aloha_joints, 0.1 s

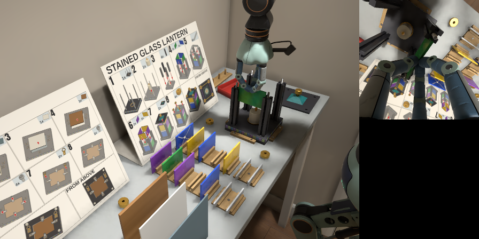R joints -2 1 124 -4 46 -76, 340 2 954, -1 -4 -100, 17 98 -4, 0, tips 0 -10 147, 5 5 145, -5 5 145. Torso joints 216. Base. Camera 158 774 1396, 39 -71 -58, -89 -46 -3
[-0.038, 0.011, 2.160, -0.067, 0.811, -1.319, 0.00, 0.000, -0.010, 0.147, 0.005, 0.005, 0.145, -0.005, 0.005, 0.145, 0.216, 0.000, 0.000, 0.000]

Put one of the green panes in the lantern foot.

[-0.037, 0.089, 2.204, -0.077, 0.687, -1.307, 0.02, 0.000, 0.005, 0.139, -0.009, -0.005, 0.134, 0.010, -0.005, 0.134, 0.216, 0.000, 0.000, 0.000]
